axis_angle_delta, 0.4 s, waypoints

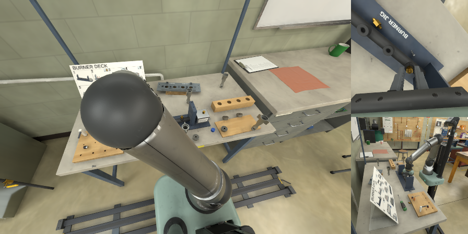R 420 201 79, 0 0 -100, -73 68 0, 22. Base. Camera 5 135 635, 59 -12 -80, -20 -98 0

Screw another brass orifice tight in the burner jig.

position: 0.0 0.0 0.0; rotation: 0.00 0.00 1.00 47.8
